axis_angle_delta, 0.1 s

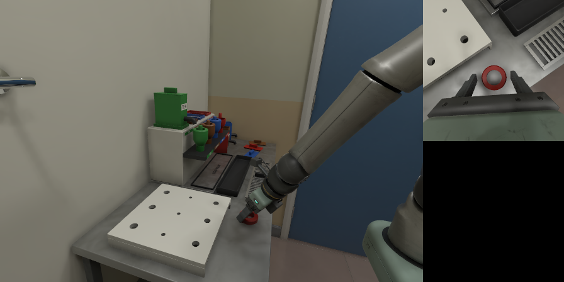R 475 -1 32, 43 -25 -87, -50 -87 0, 76. Base. Camera 438 548 437, 28 -91 -31, -95 -31 3

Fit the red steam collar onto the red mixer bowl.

position: 0.1 -0.1 -1.0; rotation: 0.57 -0.67 0.48 0.1
base: 0.0 0.0 0.0
